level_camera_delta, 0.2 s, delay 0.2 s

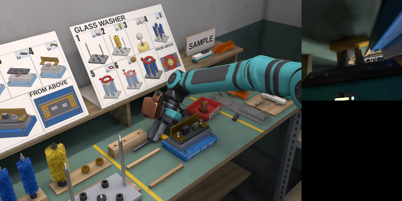R -16 731 995, -49 74 -46, 69 0 -73, 17. Camera 749, -2 50 87, 100 4 0

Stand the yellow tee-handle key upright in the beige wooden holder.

R499500499500500500483
